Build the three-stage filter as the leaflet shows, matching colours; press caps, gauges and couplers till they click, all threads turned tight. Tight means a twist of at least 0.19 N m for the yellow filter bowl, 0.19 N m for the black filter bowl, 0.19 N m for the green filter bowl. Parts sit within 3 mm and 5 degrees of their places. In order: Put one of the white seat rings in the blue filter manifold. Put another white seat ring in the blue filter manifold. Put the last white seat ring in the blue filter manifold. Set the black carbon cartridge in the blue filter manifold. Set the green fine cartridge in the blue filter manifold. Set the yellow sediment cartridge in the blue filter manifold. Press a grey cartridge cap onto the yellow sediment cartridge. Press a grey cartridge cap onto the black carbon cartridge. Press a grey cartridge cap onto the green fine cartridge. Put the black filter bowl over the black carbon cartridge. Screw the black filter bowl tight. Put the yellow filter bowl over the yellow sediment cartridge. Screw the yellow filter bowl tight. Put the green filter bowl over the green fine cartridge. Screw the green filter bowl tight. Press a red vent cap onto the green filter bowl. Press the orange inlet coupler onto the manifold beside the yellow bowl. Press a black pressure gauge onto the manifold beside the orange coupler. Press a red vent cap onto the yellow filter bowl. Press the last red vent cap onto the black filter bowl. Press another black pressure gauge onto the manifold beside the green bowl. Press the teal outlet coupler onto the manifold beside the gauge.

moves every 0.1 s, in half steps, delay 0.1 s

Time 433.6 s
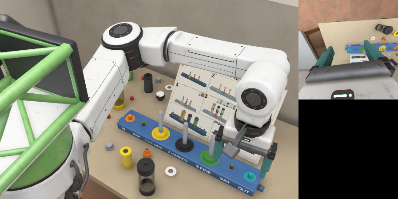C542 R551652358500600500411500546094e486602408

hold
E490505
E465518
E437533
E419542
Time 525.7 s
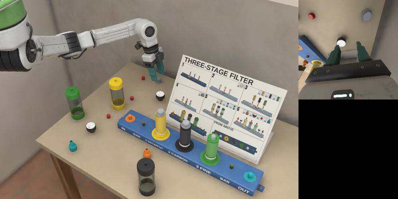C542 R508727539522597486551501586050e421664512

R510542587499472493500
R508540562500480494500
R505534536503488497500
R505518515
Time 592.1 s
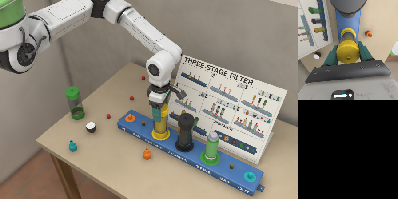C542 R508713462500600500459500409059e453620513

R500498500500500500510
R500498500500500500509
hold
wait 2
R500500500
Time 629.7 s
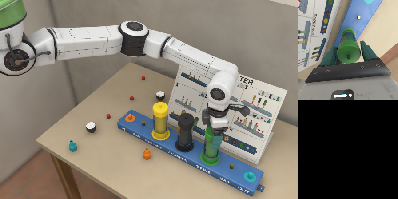C542 R553713431500600500506500400074e486637474

R500478500
R500454500
R495424504500498500500e500450518
R491404511500494500500
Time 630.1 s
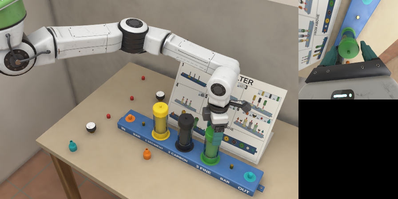C542 R553705431500600500506500400074e486631476

R475402532500484500500
R460418551500474500500
R444450573500466500500
R435478583498462501500e436484582
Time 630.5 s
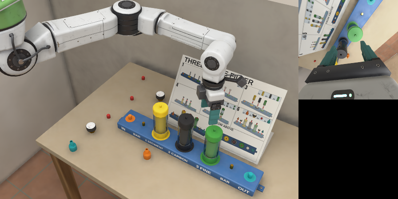C542 R545688441501600500523500403074e478622490

R431504589498458501500e430494582
R433520587501458502500e428502573
R432532586501458502500e425518566
R434528586500458500500e419516562
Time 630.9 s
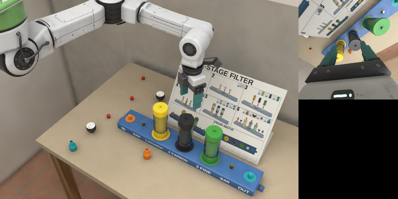C542 R531691460500600500551500414074e463623506

R437536586498458501500e418518555
R440540589500460503500e420520548
R444534591500460500500e420514543
R445536593500458500469
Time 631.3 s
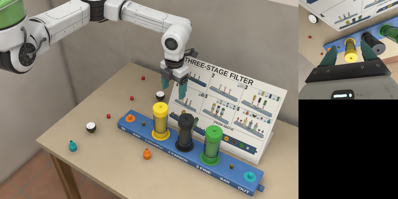C542 R518699479500600500575500434074e445627516

R449536594500458500500
R451536596501458502500
R454536596501458502500e436518518
R458534598500458500500e439512516
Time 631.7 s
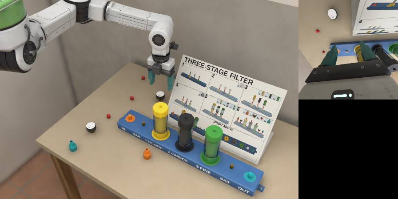C542 R507706499500600500592500460061e430631522

R462536599500460500500
R465536602500460500500
R467536603502460499500
R469534604503458500500
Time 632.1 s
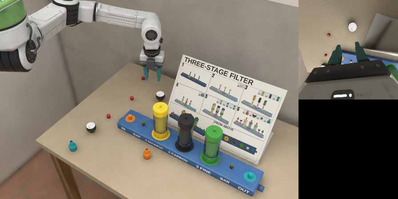C542 R499714521500600499599500489043e419635524

R471536604501458502500e483516499
R474538602500460500500e492518497
R473542600500460500500e498524494
R475546599502462499500e509532492
